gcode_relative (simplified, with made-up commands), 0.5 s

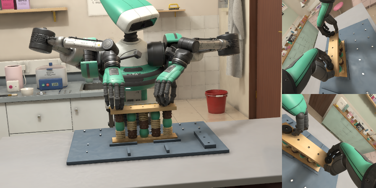R 562 -85 160, -1 -1 -100, 100 6 -1, 32, tips 14 24 124, 21 72 125, 4 70 125, -13 70 122, -28 72 110. L 562 89 161, -2 2 -100, -47 88 3, 31, tips 15 -23 124, 21 -69 126, 4 -69 125, -13 -70 122, -27 -72 109. Base. Camera 1998 -119 490, -98 8 -20, 9 99 -5

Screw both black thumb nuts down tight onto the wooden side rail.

T1 G91 G1 X1.0 Y0.2 Z1.3 A0.4 B-0.3 C51.5 S31.0
T1 M100 (thumb) 1.0 0.1 1.0
T1 M100 (index) 0.8 -0.8 0.0
T2 G91 G1 X0.2 Y0.7 Z-0.3 A0.2 B-1.2 C40.6 S31.5
